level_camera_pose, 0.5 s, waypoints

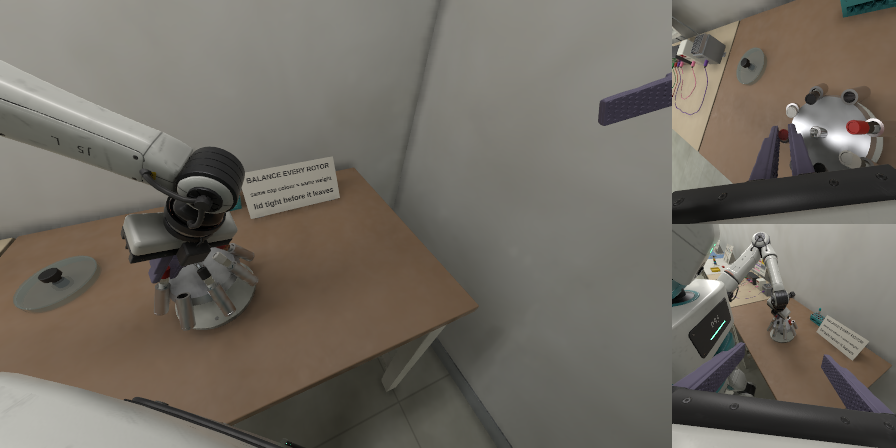R 249 60 162, -86 48 19, 26 8 96, 128. L -311 343 234, -64 76 3, 58 47 67, 15. Base. Camera 475, 0 69 73, 100 0 0
R562515290414548519526508596128 L422586309436576503558547567015 B500500500

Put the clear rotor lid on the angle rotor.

L422585309436576503558547567027
